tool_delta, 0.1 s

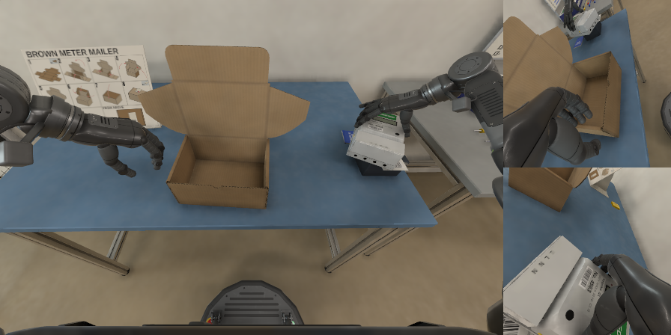R 409 410 479, 1 100 0, -91 1 42, 96, tips 8 -26 116, 22 117 119, -4 114 126, -24 112 118, -39 125 84. L -235 331 265, 0 100 0, -87 0 -49, 35, tips 15 -22 124, 21 -72 125, 4 -72 125, -13 -72 122, -28 -75 109. Base. Head 0 50. Camera 1403, 0 78 63, 100 0 0

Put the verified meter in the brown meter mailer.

R499498503501500500500t491514502i502500499m501499499r499499498l499500500 L500500500500500500501t500500500i500499500m500499500r500500500l501501499 B500500500
